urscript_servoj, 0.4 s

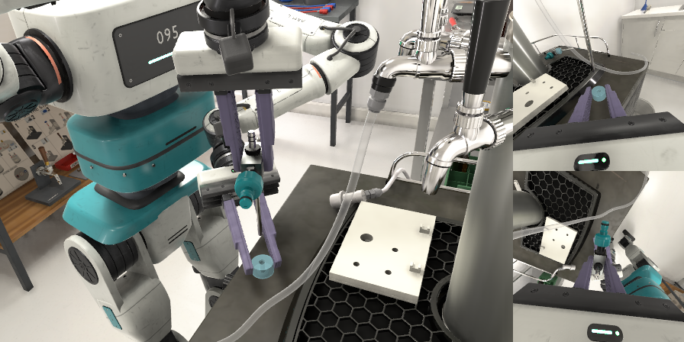R joints 130 36 -111 96 -48 86 113, 417 -127 1126, -10 17 -98, -85 -52 0, 26. L joints 79 11 -114 124 -1 -76 -80, 412 -123 943, 72 -55 -43, -61 -79 0, 32. Torso joints 378. Base. Camera 729 -500 1417, -54 65 -54, 80 60 -7
servoj([2.2685, 0.6232, -1.9443, 1.6842, -0.8325, 1.4966, 1.9734]) # right
rq_move(204) # right
servoj([1.3826, 0.1878, -1.9873, 2.1699, -0.0189, -1.3274, -1.4048]) # left
rq_move(191) # left
set_torso([0.378])
set_base([0.000, 0.000, 0.0000])

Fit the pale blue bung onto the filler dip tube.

servoj([2.2692, 0.6234, -1.9439, 1.6837, -0.8321, 1.4976, 1.9733]) # right
rq_move(255) # right
servoj([1.5679, 0.3994, -1.9906, 2.2155, 0.0340, -0.8359, -1.5067]) # left
rq_move(255) # left
set_base([0.000, 0.000, 0.0001])
